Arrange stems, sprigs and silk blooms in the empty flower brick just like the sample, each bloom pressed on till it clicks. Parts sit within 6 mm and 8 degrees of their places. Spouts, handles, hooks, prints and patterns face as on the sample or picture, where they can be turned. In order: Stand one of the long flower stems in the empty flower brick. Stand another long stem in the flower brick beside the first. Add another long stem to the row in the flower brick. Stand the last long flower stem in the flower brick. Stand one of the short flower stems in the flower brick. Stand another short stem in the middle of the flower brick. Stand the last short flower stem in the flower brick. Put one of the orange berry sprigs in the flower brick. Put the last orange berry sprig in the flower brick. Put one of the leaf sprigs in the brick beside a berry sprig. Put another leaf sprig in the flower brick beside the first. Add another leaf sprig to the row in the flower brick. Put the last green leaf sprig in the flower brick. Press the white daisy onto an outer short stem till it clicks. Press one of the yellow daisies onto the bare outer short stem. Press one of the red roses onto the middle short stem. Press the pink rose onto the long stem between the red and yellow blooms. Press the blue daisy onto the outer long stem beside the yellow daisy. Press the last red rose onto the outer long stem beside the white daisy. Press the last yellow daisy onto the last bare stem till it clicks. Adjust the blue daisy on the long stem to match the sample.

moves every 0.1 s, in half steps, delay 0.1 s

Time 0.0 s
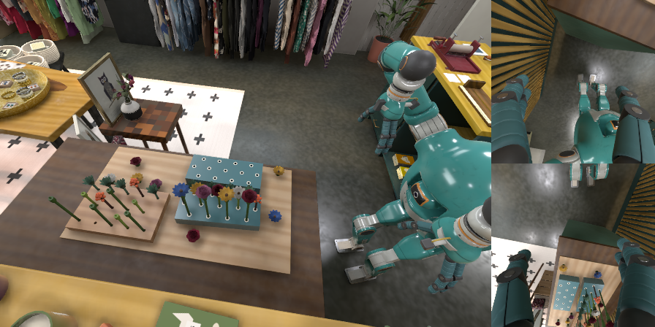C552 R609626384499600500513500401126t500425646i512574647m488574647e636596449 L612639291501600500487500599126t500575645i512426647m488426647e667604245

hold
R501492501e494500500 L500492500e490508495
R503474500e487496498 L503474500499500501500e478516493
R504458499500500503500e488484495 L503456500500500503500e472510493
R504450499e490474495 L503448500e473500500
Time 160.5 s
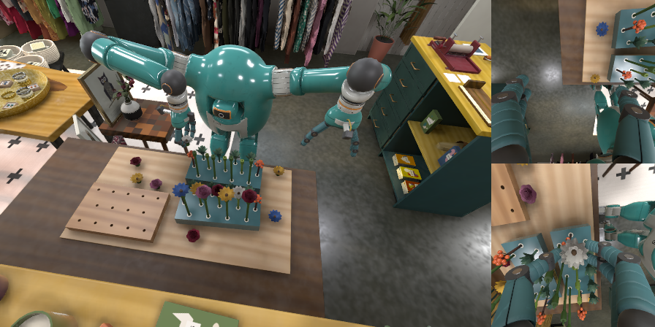C552 R455653396499600499524501597033t500475644i512525646m488525646e387591433 L568625366501600500402501519126t500575645i512426647m488426647e607600421

R600480488e587480462
R601482484
R602486481
R600488477
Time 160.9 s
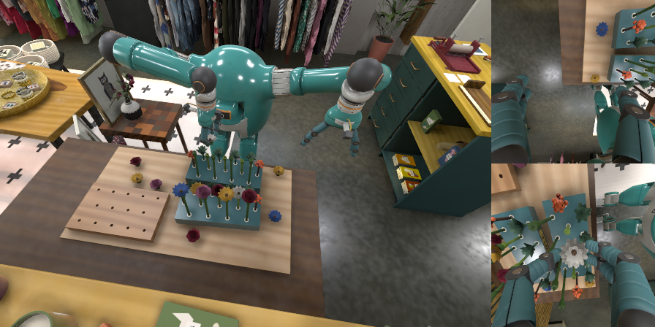C552 R477648394499600500524500597033t500475644i512525646m488525646e406586424 L568625366501600500402501519126t500575645i512426647m488426647e607600421

R599494473
R598502471
R589514471
R574524474
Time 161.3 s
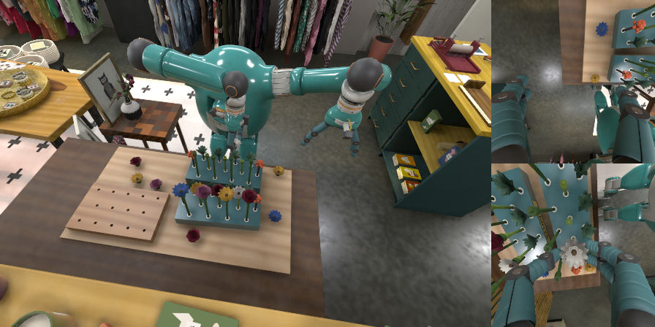C552 R497647389499600500524500597033t500475644i512525646m488525646e428588418 L568625366501600500402501519126t500575645i512426647m488426647e607600421

R546528483
R520524493
R504514499
hold
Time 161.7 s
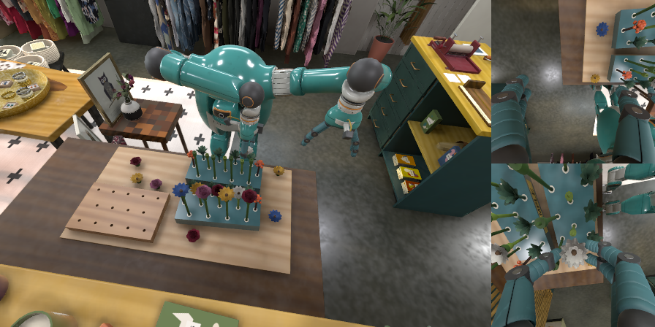C552 R508653385500600500524500597033t500475644i512525646m488525646e440592415 L568625366501600500402501519126t500575645i512426647m488426647e607600421

R500500500
hold
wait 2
R490508501
R480518502
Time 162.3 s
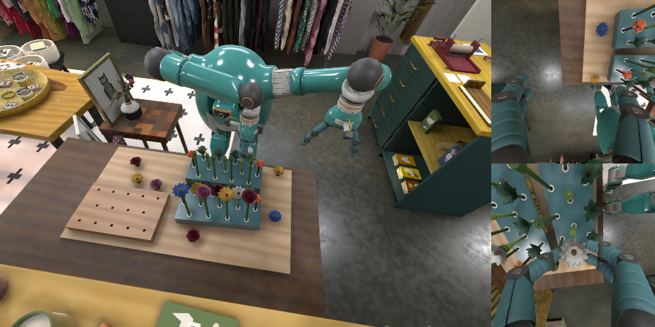C552 R508653385500600500524500597033t500475644i512525646m488525646e439592415 L568625366501600500402501519126t500575645i512426647m488426647e607600421

R480528502
R487530501
R496526501
R499518501
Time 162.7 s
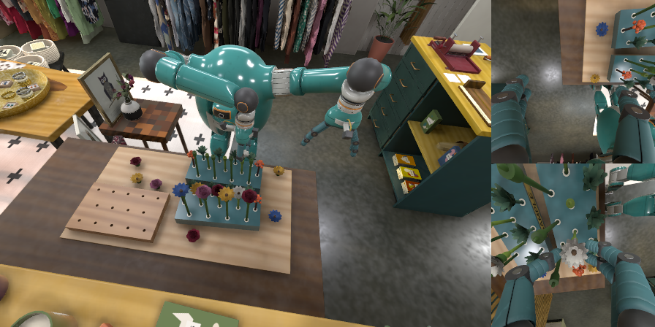C552 R505658385500600500523500597033t500475644i512525646m488525646e435594414 L568625366501600500402501519126t500575645i512426647m488426647e607600421

hold
Rt500509498m500491497
hold
hold
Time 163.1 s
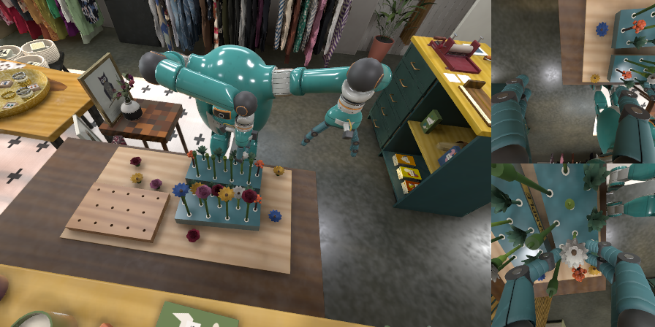C552 R504661386500600500524500597033t500475644i512525646m488525646e435595414 L568625366501600500402501519126t500575645i512426647m488426647e607600421

R503502503t500505499i500496499m500496499
R507504507t500501499i500501500m500501500
Rt500499499i500502500m500502500
Rt500498499i500503500m500503500
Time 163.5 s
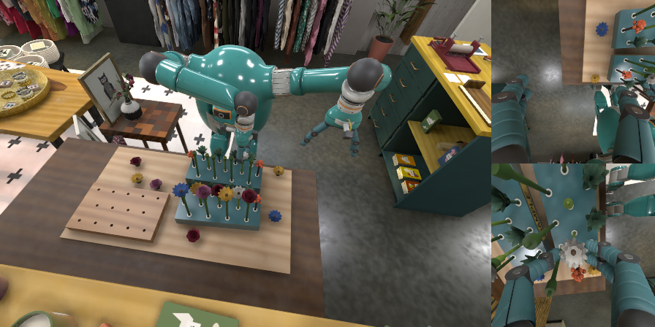C552 R505661386500600500524500597034t500473645i512525646m488525646e436595414 L568625366501600500402501519126t500575645i512426647m488426647e607600421

Rt500497500i500504500m500504500
Rt500493500i500508500m500508500
Rt500491501i500509500m500509501
R500496500
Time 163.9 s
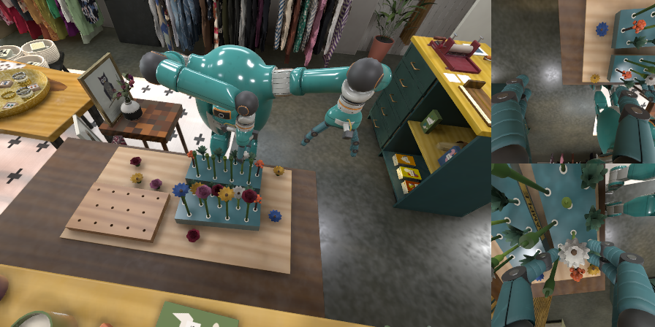C552 R505661386500600500524500597041t500471644i512529646m488529646e436595414 L568625366501600500402501519126t500575645i512426647m488426647e607600421

R500480500
R499464496
R496468477t500499500
R491484460
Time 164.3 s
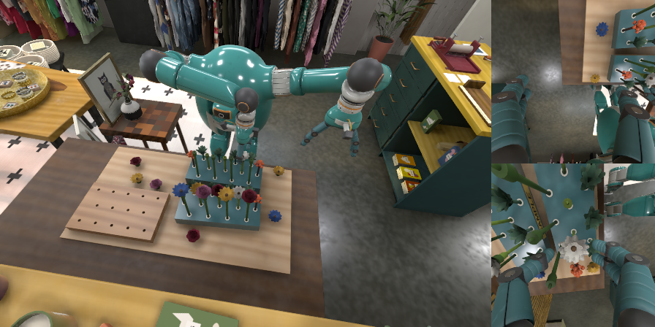C552 R505657386500600500524500597057t500463645i512536646m488536647e436593414 L568625366501600500402501519126t500575645i512426647m488426647e607600421

R489500458
R492506470499500501500
R497510484
R499514496
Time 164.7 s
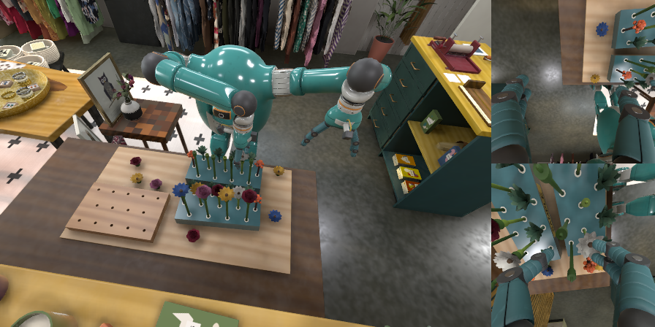C552 R503656378500600500524500597057t500462645i512536646m488536647e437595413 L568625366501600501402501519126t500575645i512426647m488426647e607600421

R499520499
R499524499e501502499
R499528496i500501501m500501500
R499534496m500502501
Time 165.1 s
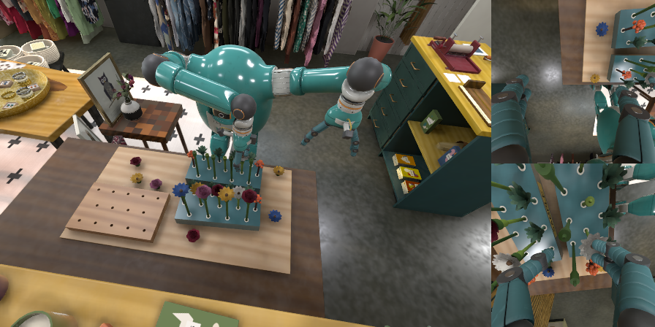C552 R503658378500600499524501597057t500462645i512536646m488536646e437596413 L568625367501600500402501519126t500575645i512426647m488426647e607600421

R497534497i500503502
R497530497m500504502
R500516500i500504503m500504503
R500502503i500505503m500505503
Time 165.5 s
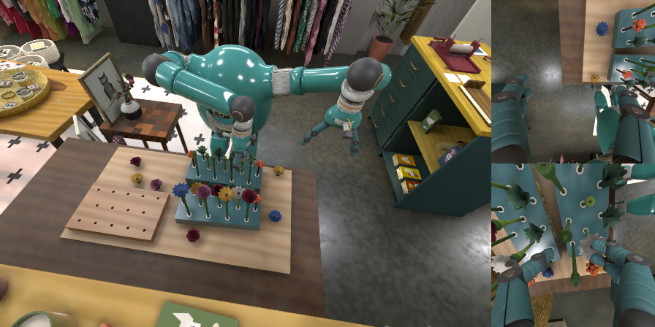C552 R503658377501600501524499597056t500462645i512535645m488535645e437597413 L568625367501600500402501519126t500575645i512426647m488426647e607600421

R500492503i500504503
R501486504
R506486522
R511490539i500498499m500498499
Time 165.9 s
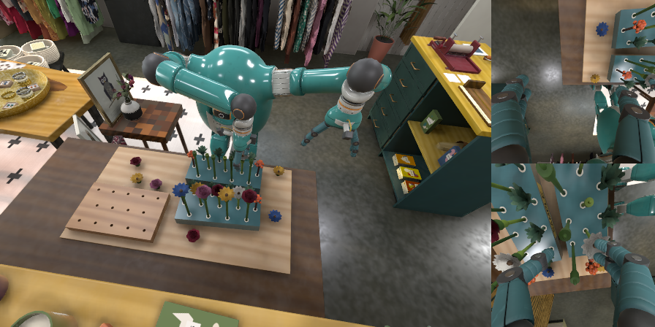C552 R503657378500600500524500597061t500462645i512540648m488540648e437595414 L568625366501600501402501519126t500575645i512426647m488426647e607601421

R509500540i500497498m500497499
R508510533t500504500i500497498m500496499
R505526517t500505500i500494499m500495499
R503536506t500505500m500495500
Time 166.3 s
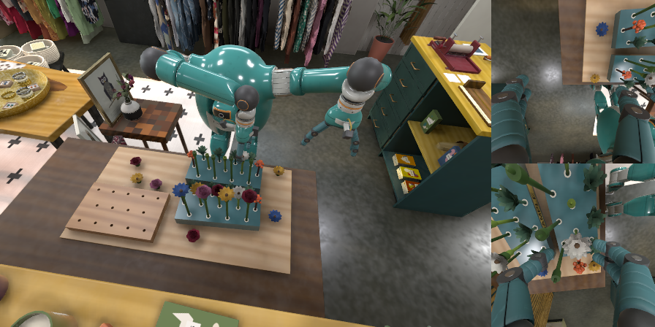C552 R505657386499600499524501597057t500463645i512537647m488537647e436592415 L568625366501600500402501519126t500575645i512426647m488426647e607600421

R500528500t500505500i500495500m500495500
R500510500t500505500i500495500m500495500
Rt500505500i500495500m500495500
Rt500505500i500495500m500495500
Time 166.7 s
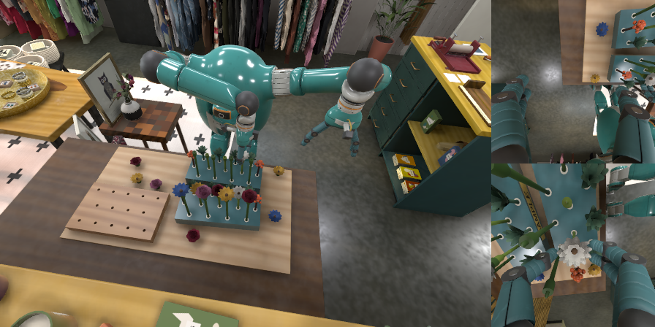C552 R505662386499600499524501597047t500468645i512532646m488532647e436594414 L568625366501600500402501519126t500575645i512426647m488426647e607600421

Rt500499500i500501500m500495500
Rt500503499i500498499m500498499
Rt500508498i500495499m500496499
R500498500t500512497i500492498m500494498
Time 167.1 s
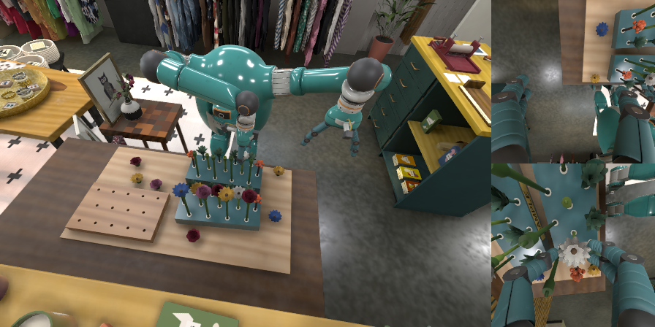C552 R505662386499600499524501597043t500469646i512530646m488529647e436594414 L568625366501600500402501519126t500575645i512426647m488426647e607600421

R504486499503500503500t500510498i500493499
R509472498503500506500t500509498i500492499m500492499
R511470498501500507500t500509498
R509474498501500507500i500492499
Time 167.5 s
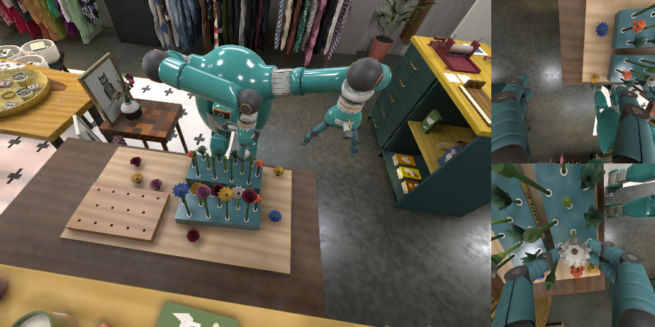C552 R506658386497600500524500597038t500473645i512529646m488528646e439593415 L568625366501600500402501519126t500575645i512426647m488426647e607600421

R504484499t500509498
hold
R500500500
hold
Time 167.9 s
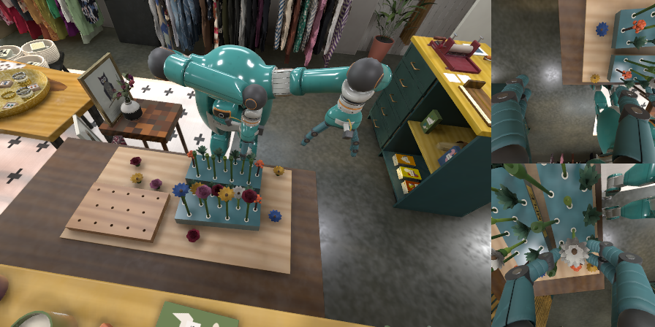C552 R507655386494600501524500597036t500474645i512527646m488527647e442592416 L568625366501600500402501519126t500575645i512426647m488426647e607600421

Rt500509498i500492498m500492498
hold
hold
R494516500500500497500
R489530502500500492500t500507498i500495499m500494499
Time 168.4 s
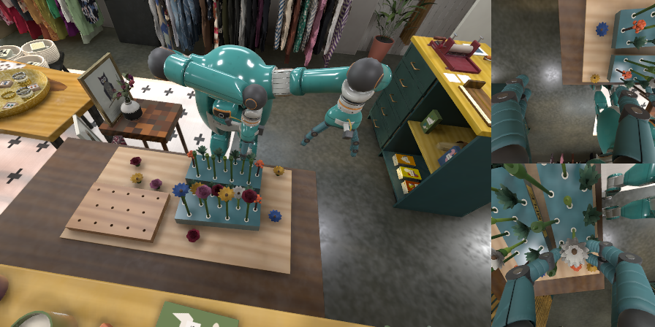C552 R507655386495600501523501597035t500474645i512526646m488526646e442592416 L568625366501600500402501519126t500575645i512426647m488426647e607600421

R489534502502500490500t500502500i500498500m500498500
R493528501500502492500t500499500i500501500m500501500
R496518501t500498500i500502500m500502500
Rt500497500i500504500m500504500
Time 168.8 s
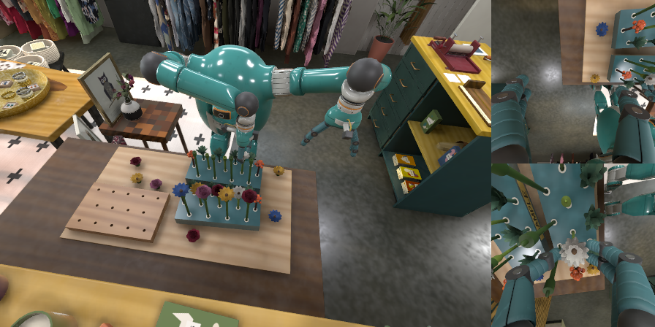C552 R505662386501600501524499597037t500473645i512528646m488527647e436595414 L568625366501600500402501519126t500575645i512426647m488426647e607600421

R501500501t500496500i500504500m500505500
R501500501t500490500i500509500m500508500
Ri500507500m500507500
R500498500
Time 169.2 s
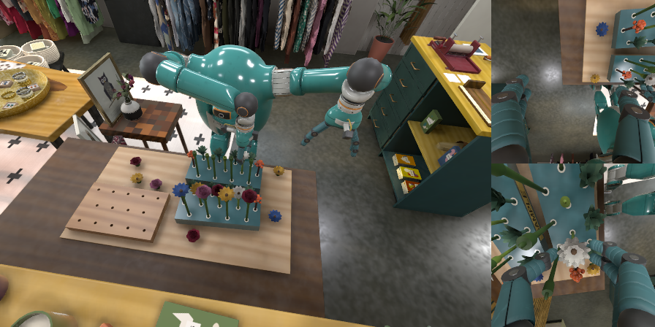C552 R505662387501600501524499597050t500466645i512534646m488534647e436595414 L568625366501600500402501519126t500575645i512426647m488426647e607600421

R500482500
R499462501
R490436501
R477418499
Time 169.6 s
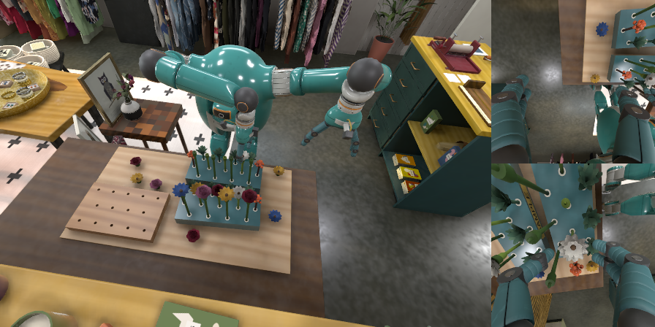C552 R505656387501600501524499597057t500462645i512537646m488537647e435593414 L568625366501600500402501519126t500575645i512426647m488426647e607600421

R448424499
R421444499
R404472498
R398494498
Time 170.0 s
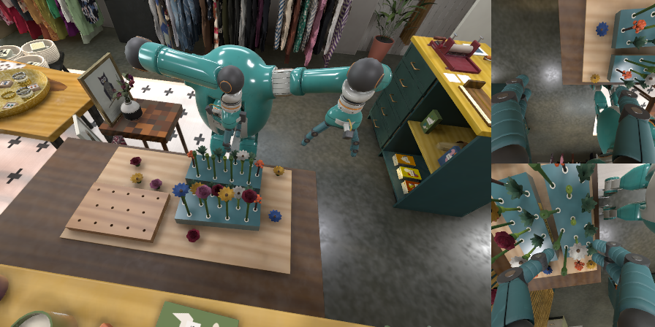C552 R494642387501600501524499597057t500462645i512537646m488537647e426587418 L568625366501600500402500519126t500575645i512426647m488426647e607600421

R398510498501506501500e412500522
R398520498501514501500e416502527
R400528496500520500500
R401534492499524501500
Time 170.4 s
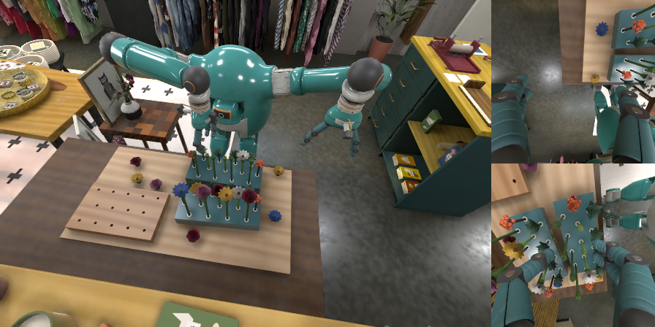C552 R469644386501600501531499595057t500462645i512537646m488537647e407587423 L568625366501600500402500519126t500575645i512426647m488426647e607600421

R404538492500528503500
R405542494501530501500
R407546492500530500500
R407546492500530500500
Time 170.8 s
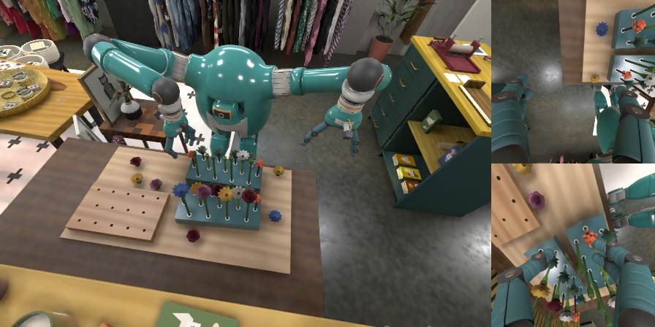C552 R448653384501600500551499586057t500462645i512537646m488537647e390591429 L568625366501600500402500519126t500575645i512426647m488426647e607600421

R407546492501532501500
R407544492499532501500e451520536
R406544491499530501500e457516536
R405542494501530501500
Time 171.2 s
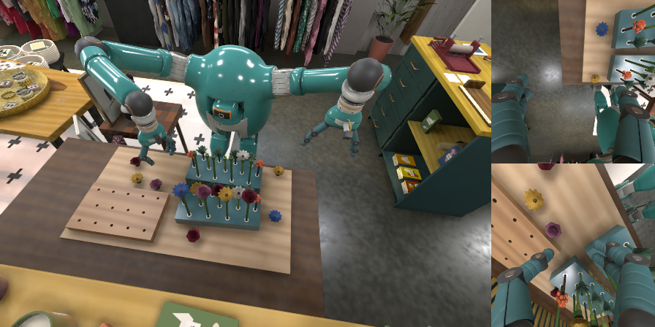C552 R429662382501600500568500574057t500462645i512537646m488537647e378597437 L568625366501600500402500519126t500575645i512426647m488426647e607600421

R407542492500528500500
R407544492499524501500
R417546494499520501500
R432546496500514503500
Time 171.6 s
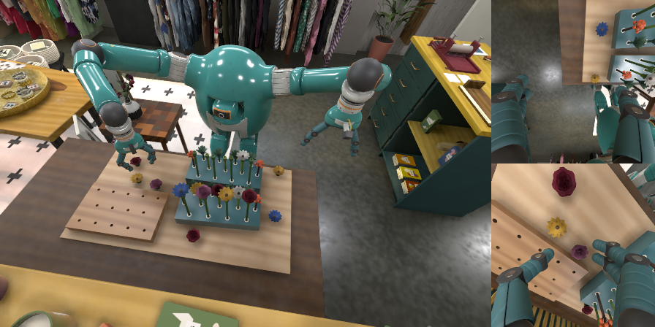C552 R406673380500600500583500556057t500462645i512537646m488537647e369602444 L568625366501600500402501519126t500575645i512426647m488426647e607600421

R458540498501508501500
R482530498
R494514500
R500504500499500501500
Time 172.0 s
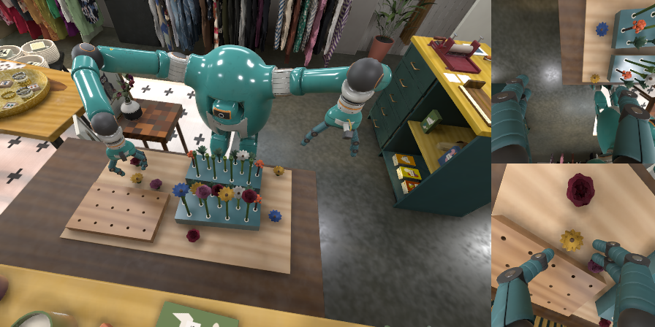C552 R398680380500600500585500552057t500462645i512537646m488537647e366607446 L568625366501600500402501519126t500575645i512426647m488426647e607600421

R500500500
hold
hold
hold
R499514496
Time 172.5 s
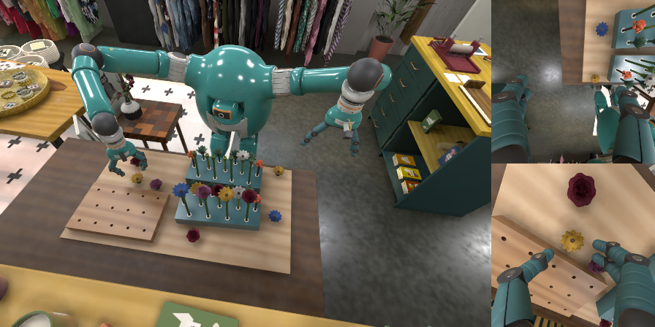C552 R398681380499600500586501552057t500462645i512537646m488537647e366607446 L568625366501600500402501519126t500575645i512426647m488426647e607600421

R497532494
R497548497
R499554499499500499500t500504500i500496500m500496500
R500546500t500505500i500495500m500495500e500510492
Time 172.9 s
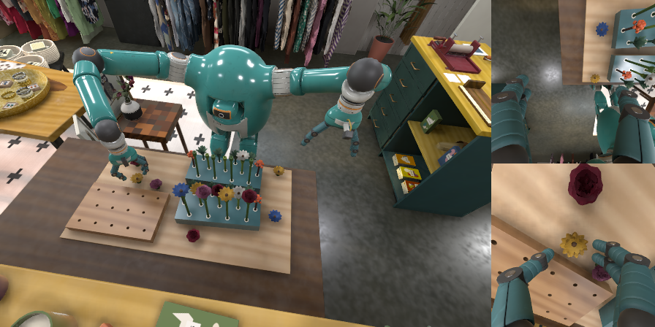C552 R398689379499600500585501552057t500462645i512537646m488537647e366609444 L568625366501600500402501519126t500575645i512426647m488426647e607600421

R501530501t500505500m500495500
R500514500t500505500i500495500m500495500
Rt500505500i500495500m500495500
Rt500505500i500495500m500495500
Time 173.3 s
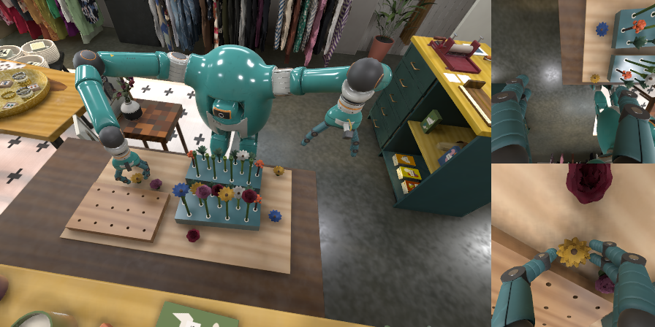C552 R398694379500600499585500552047t500467645i512532646m488532647e366611443 L568625366501600500402501519126t500575645i512426647m488426647e607600421

Rt500505500i500495500m500495500
Rt500502500i500499500m500498500
Rt500507498i500495499m500495499
Rt500512497i500492498m500491498
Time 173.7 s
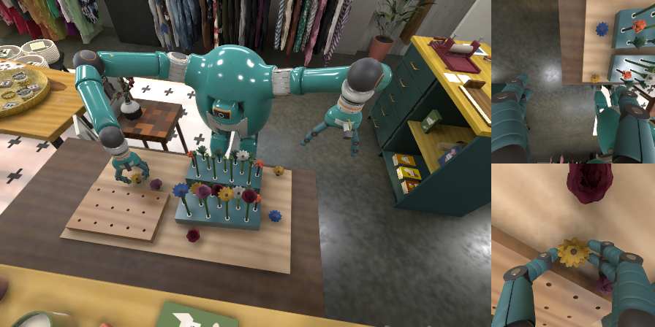C552 R398694379500600499585500552042t500470646i512529647m488529647e366611443 L568625366501600500402501519126t500575645i512426647m488426647e607600421

Rt500513496i500490497m500490497
Rt500514496i500489497m500489497
Ri500489498
R501498501
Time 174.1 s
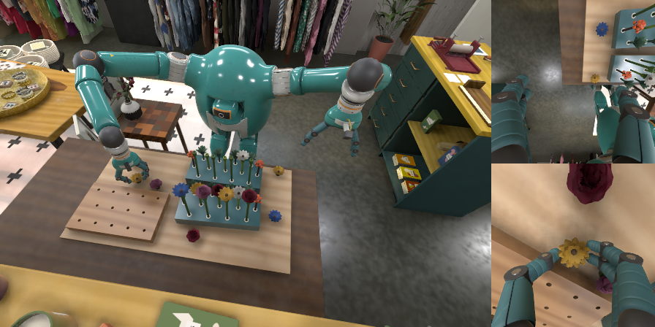C552 R398694379500600499585500552037t500473645i512527646m488527646e366611443 L568625366501600500402501519126t500575645i512426647m488426647e607600421

R503484500t500512497
R508466500500498500500
R534452507500490500500
R561442517500484500500
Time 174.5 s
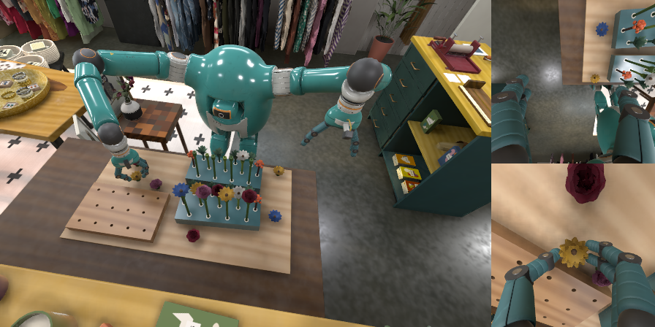C552 R398691379500600499585501552035t500474645i512526646m488526646e366610444 L568625366501600500402501519126t500575645i512426647m488426647e607600421

R577438520500478500500
R583438520500474500500
R587442522500470500500
R585442523500468500500e534464481
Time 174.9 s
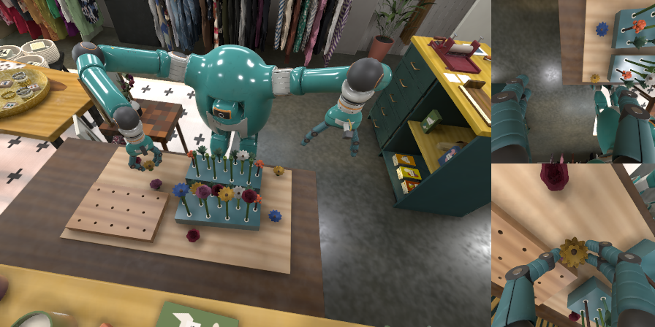C552 R414677383500600499576501565034t500475645i512526646m488525646e370604442 L568625366501600500402501519126t500575645i512426647m488426647e607600421

R585440523501466499500t500512497i500490498m500491498
R584440524501466499500
R584442524501466499500
R582442526500466500500
